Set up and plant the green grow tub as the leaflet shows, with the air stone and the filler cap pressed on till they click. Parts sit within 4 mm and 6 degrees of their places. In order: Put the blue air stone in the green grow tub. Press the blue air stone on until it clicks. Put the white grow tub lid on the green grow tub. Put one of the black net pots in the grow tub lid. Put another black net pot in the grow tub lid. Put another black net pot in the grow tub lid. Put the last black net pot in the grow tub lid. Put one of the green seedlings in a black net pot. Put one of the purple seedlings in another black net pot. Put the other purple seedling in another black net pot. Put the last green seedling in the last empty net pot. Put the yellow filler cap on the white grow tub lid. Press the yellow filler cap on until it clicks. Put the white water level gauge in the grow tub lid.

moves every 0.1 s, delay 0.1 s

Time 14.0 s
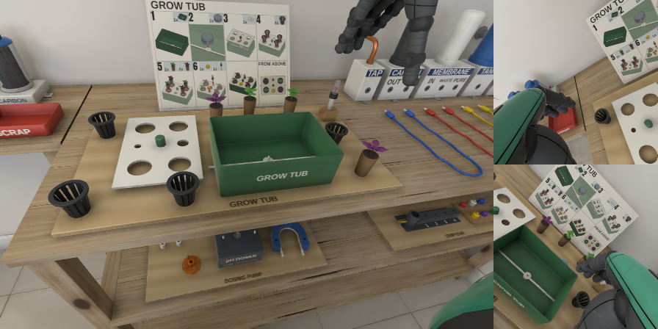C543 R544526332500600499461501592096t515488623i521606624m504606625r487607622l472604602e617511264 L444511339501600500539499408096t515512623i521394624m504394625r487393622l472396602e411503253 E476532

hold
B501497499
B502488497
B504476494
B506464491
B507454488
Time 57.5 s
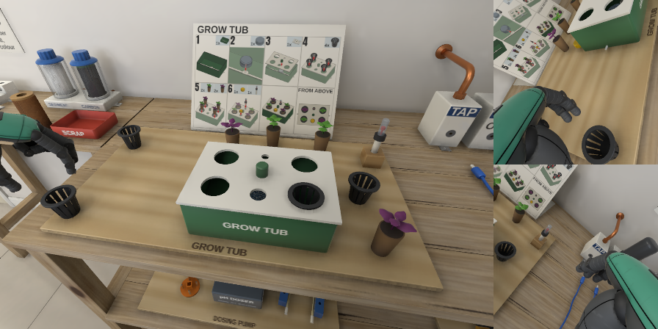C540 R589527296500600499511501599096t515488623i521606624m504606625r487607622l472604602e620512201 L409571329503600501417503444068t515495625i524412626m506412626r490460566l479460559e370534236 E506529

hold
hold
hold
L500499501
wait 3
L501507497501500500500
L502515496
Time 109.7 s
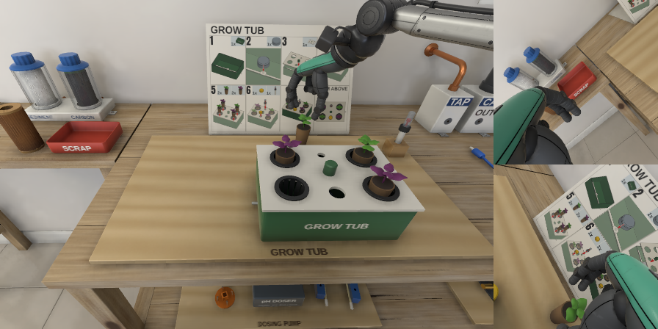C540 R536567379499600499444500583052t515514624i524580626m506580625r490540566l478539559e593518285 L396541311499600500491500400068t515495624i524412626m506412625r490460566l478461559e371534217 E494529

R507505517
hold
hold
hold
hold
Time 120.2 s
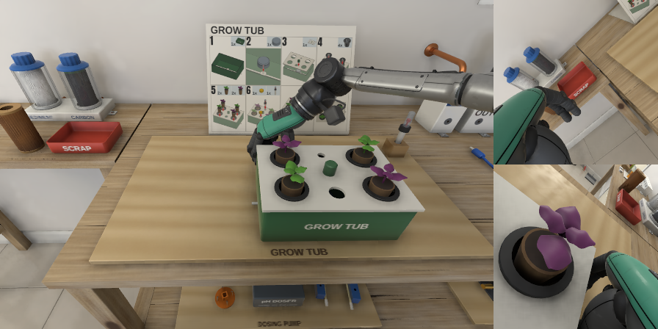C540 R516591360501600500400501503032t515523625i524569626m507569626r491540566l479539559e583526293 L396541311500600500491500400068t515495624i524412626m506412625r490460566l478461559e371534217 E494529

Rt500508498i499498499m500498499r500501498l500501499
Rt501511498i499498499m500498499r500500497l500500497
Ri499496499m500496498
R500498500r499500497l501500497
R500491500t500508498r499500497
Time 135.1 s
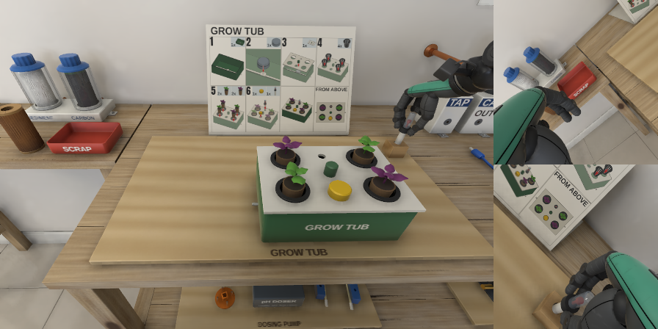C540 R600577377500600500477500597019t515529624i524563626m506563625r490540566l479539560e610520270 L396541312499600500491500400068t515495624i524412626m506412625r490460566l478461559e371534217 E494529

R500499500t500504499i499498499m500499499
Rt501509497i499498498m500498498r500500497l500500498
Rt501511497i499499499
R500499500i500496499m500497499r500500497l501500497
R500495500m500496499r500500497
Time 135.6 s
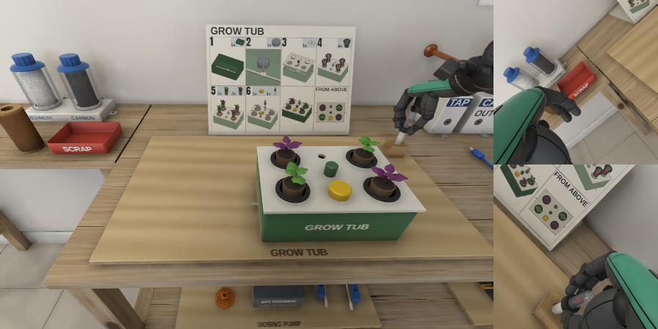C540 R600577377500600500477500597018t516530624i524563625m506562625r490540564l479539558e610520270 L396541312499600500491500400068t515495624i524412626m506412625r490460566l478461559e371534217 E494529

R500490500r500500497l501501498
R500485500i499495499r500500497l500500498
R499481500
R499478499r500500497l500500498
R500477499
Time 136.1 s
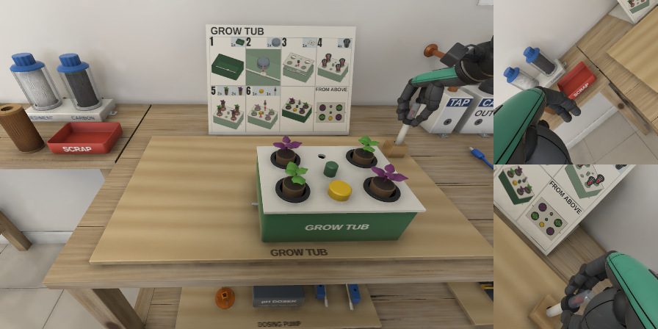C540 R599570377500600500477500597017t516530624i524562626m506562625r490540560l479540555e610518270 L396541312499600500491500400068t515495624i524412626m506412625r490460566l478461559e371534217 E494529

R499477498500498499500r500501498l500501498
R495476497500497499500
R486471492500494500500
R476467487500490500500r499501499l500501499
R467469481500487500500
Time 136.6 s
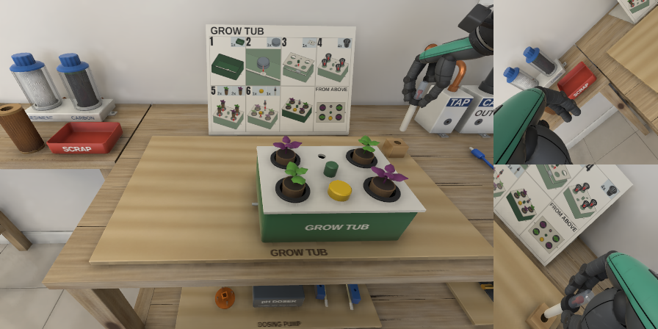C540 R597558375500600500472500596017t516530624i524562626m506562625r491541558l478541552e609514269 L396541311499600500491500400068t515495624i524412626m506412625r490460566l478461559e371534217 E494529

R460475477499485500500
R457480476499484500500r500501499l500500499
R455483476500483500500
R455486475500483501500
R455488475499482501500
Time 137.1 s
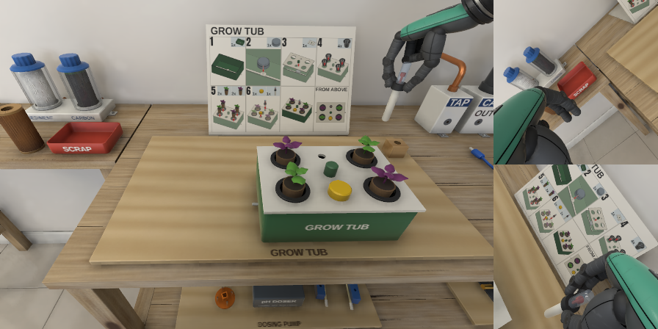C540 R573544363501600501445500583017t516530624i524562626m506562625r490542556l478542551e610510264 L396541312500600500491500400068t515495624i524412626m506412625r490460566l478461559e371534217 E494529

R454490474499482500500
R453492475500483500500
R454497475500485500500
R457503476499486501500
R465514480499488501500e499505505
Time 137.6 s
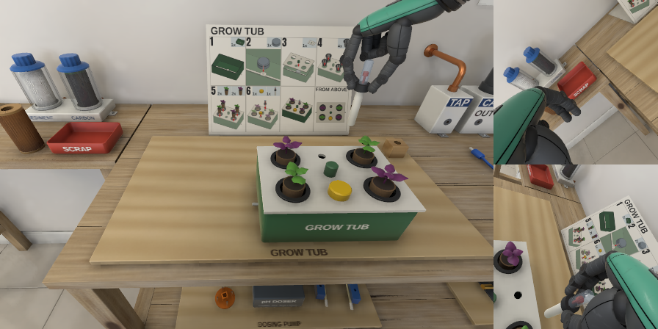C540 R549541350501600501422500563017t516530624i524562626m506562625r490542556l478541551e609507264 L396541312499600500491500400068t515495624i524412626m506412625r490460566l478461559e371534217 E494529

R473522486499491501500
R485524492500494500500
R493521496500497500500
R498513498500499501500
hold
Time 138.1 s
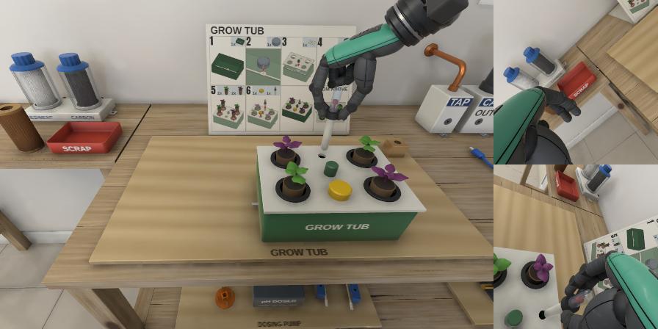C540 R539550344501600500415501553017t516530624i524562626m506562625r490542556l478541551e609509266 L396541311500600500491500400068t515495624i524412626m506412625r490460566l478461559e371534217 E494529

hold
hold
R501501500500500501500
R502503500
R503503500499500502500t500507499i499495498m500495498r500501500
R502504500
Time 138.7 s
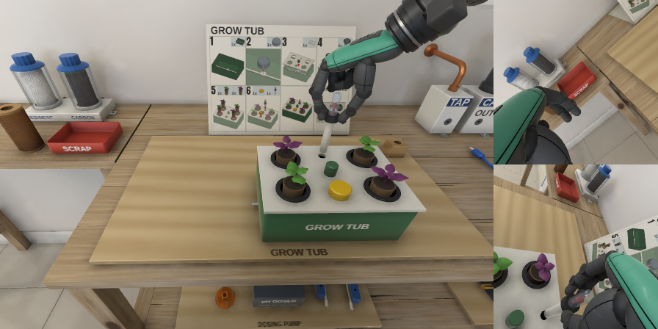C540 R539552344499600500415499552017t516530624i524562626m506562625r490542556l478541551e610511266 L396541311500600500491500400068t515495624i524412626m506412625r490460566l478461559e371534217 E494529

R501508500
R500513500
R500516500
R501520500t501509498m500498499
R501522500
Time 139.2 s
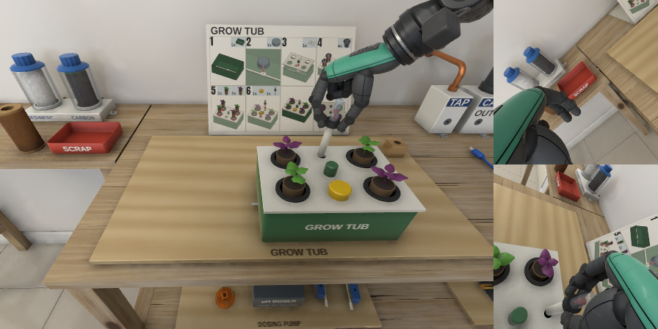C540 R539557345498600500415498552017t515529624i524561625m506560624r490543556l478541551e611513266 L396541312500600500491500400068t515495624i524412626m506412625r490460566l478461559e371534217 E494529

R500519500i500497500m500498500
R500518500t500502500
R500518499m500497500
R501516499t500503499i499497499m500497499
R501514500t500503499i499498499
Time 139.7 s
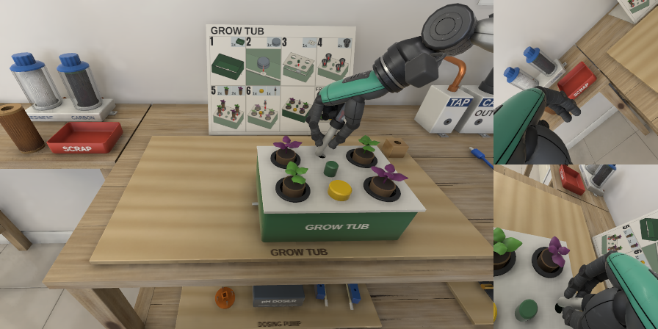C540 R539567344498600500415498553008t515534624i524557625m506558624r490543556l478541551e612515266 L396541311500600500491500400068t515495624i524412626m506412625r490460566l478461559e371534217 E494529

R500510500t500501500i500499500m500501500
R500506500t500501500i500501500m500502501
Rt500499500i500502500m500503501
Rt500499500i500503500m500503500
Rt500498500i500503500m500504500
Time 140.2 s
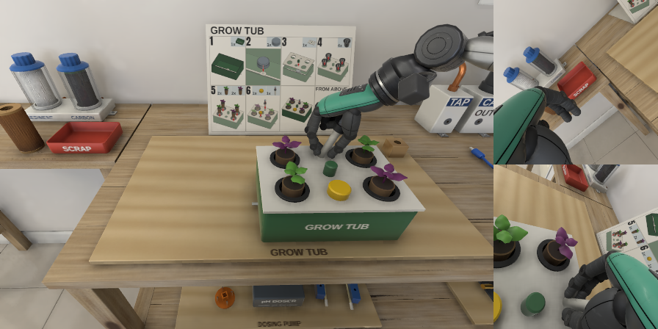C540 R540571344498600499415498552010t515533624i524558625m506558624r490543556l478541551e612516267 L396541311499600500491500400068t515495624i524412626m506412625r490460566l478461559e371534217 E494529

Rt500494500i500507500m500507500r500499501l500499501
Rt500490500i500509501m500509501r500499502
Rt499490500r500497505l501498505
R500500500t500495500i500504501m500504501r500498507l501499504
R500498500t500500501i500502500l501498504
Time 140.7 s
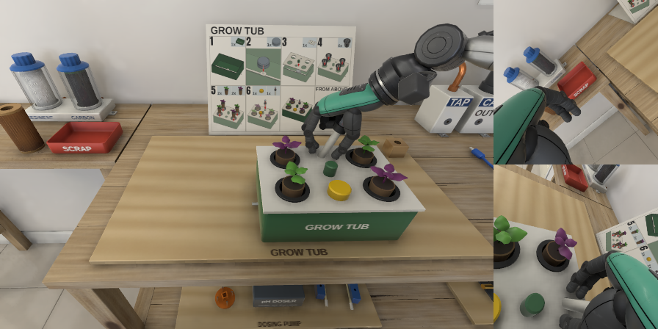C540 R540571344498600499415498552030t515523624i524568625m506568625r490541559l478540553e612516267 L396541311500600500491500400068t515495624i524412626m506412625r490460566l478461559e371534217 E494529

R500490499t500502500m500501500r500500504l500500504
R501478499t500499500i500503500m500503500
R503466498t500493500i500508500m500509500r500500502l501500502
R507459494t500487500i500513500m500514500l501500501
R519461485t500484500i500516500m500516500
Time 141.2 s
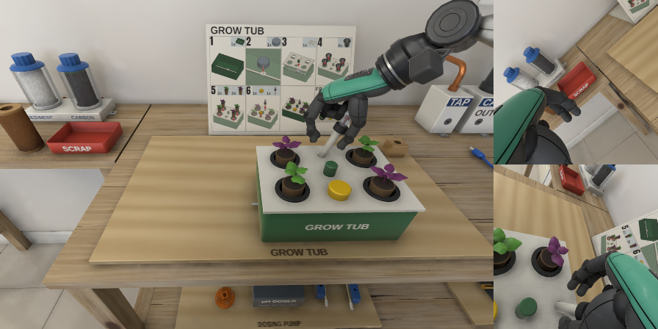C540 R540562344498600500415498553038t515521624i524573625m506573625r490540565l478539559e612514265 L396541311500600500491500400068t515495624i524412626m506412625r490460566l478461559e371534217 E494529

R531466478t500488500
R537470473
R539472472
R539473472
R538472472
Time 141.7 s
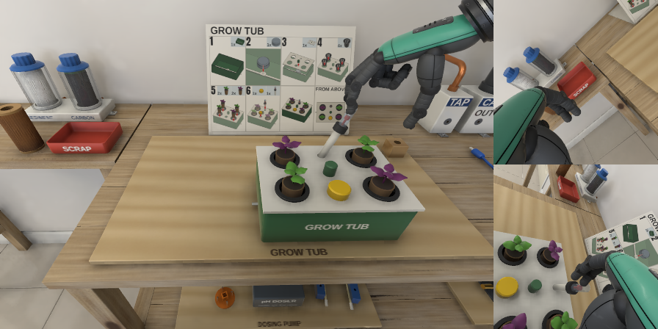C540 R555544333497600500415497553069t515504624i524589626m506589625r490540566l479539559e619518253 L396541311500600500491500400068t515495624i524412626m506412625r490460566l478461559e371534217 E494529

R537473473
R535475474
R528480480
R520486486
R510493493
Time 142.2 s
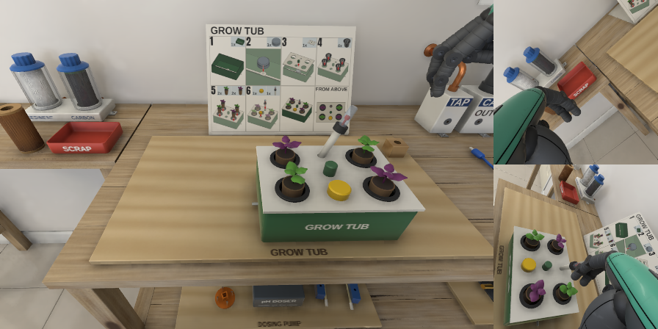C540 R573531319497600500415497553070t515504624i524589625m506589625r490540566l479539559e624525243 L396541311500600500491500400068t515495624i524412626m506412625r490460566l478461559e371534217 E494529

hold
hold
hold
R494502506500501501500
R487503514500503503500t500503500i500498500m500497500
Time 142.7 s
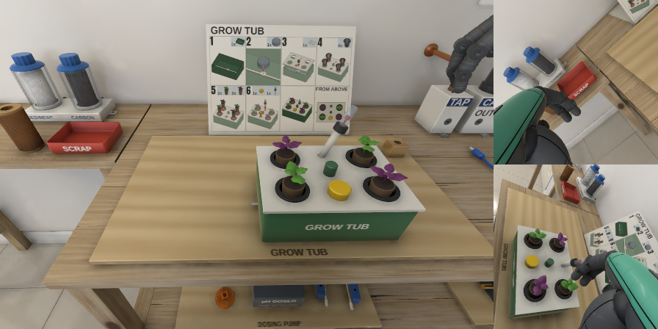C540 R576529317497600499415498552070t515504624i524589625m506589625r490540566l479539559e625526242 L396541311500600500491500400068t515495624i524412626m506412625r490460566l478461559e371534217 E494529

R478506524499506506500t500508500i500492500m500492500
R471508530498508509500t500512500i500488500m500488500e494491514
R468510534498510512500t500511500i500489500m500488500
R467511535499511513500t500501500i500499500m500499500
R469513533499511512500t500505499i500498499m500498499r500500498l500500499
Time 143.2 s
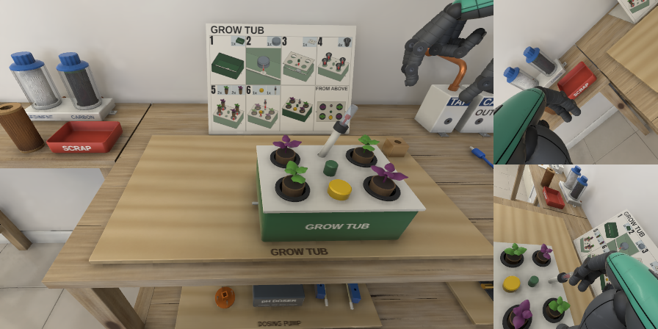C540 R565532328487599498421491560051t515513625i524579626m506579625r490540566l479539559e622521248 L396541311499600500491500400068t515495624i524412626m506412625r490460566l478461559e371534217 E494529

R472515529499509510500t500502500i500496500m500497500r499500500l500500501
R479515521500506507500t500504500r500500501l500500501
R487514513500504505500i500499500m500499500r500500501l500500501
R494508506t500507499i500497499m500497499r500500498l500500498
R499503501501501501500t500501500i500499500m500499500r500500499l500500499
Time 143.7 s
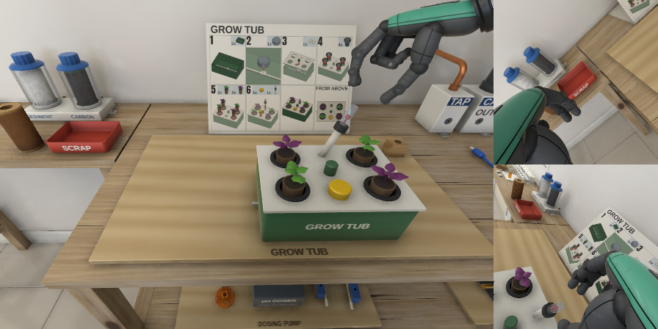C540 R550540343470595499434480572040t515519624i524574625m506574625r490540566l479539560e619517255 L396541311499600500491500400068t515495624i524412626m506412625r490460566l478461559e371534217 E494529

Rt500504500i500497500m500497500r500500499
Rt500498501i500501501m500501501r500500501l500500501
R500501500i500501500
R497507501t500498500
R494515501499500499500
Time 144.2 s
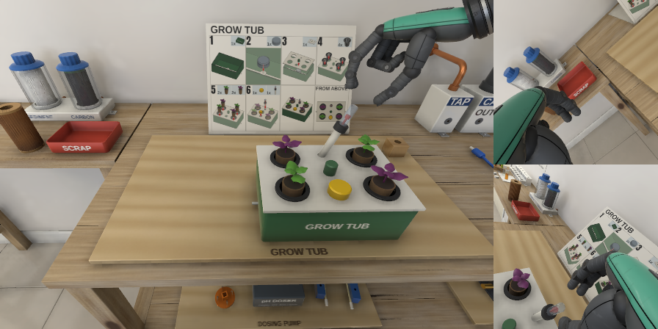C540 R550541344469595500435479573036t515521625i524573626m506573625r490540566l478539559e619518255 L396541311500600500491500400068t515495624i524412626m506412625r490460566l478461559e371534217 E494529

R492521500
R492524499
R493523499
R494520500t500503500i500498500m500497500
R495515500t500505500i500496500m500494500
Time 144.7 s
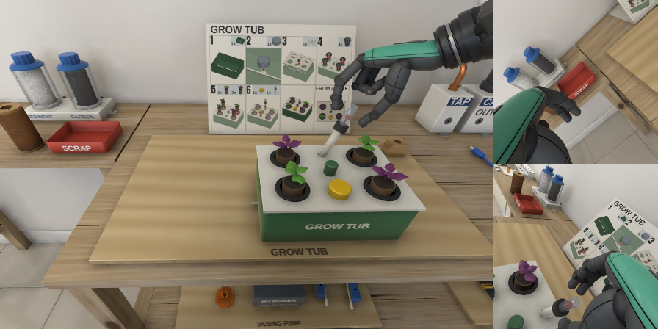C540 R546551344470595499434480573038t515521624i524573625m506573626r490540566l478539559e619519256 L396541311500600500491500400068t515495624i524412626m506412625r490460566l478461559e371534217 E494529

R496512499t500505500i500496500
R497507499t500505500i500496500m500494500
R499502500t500504500i500496500m500494500
Rt500504500i500496500m500494500
Rt500504500i500496500m500494500
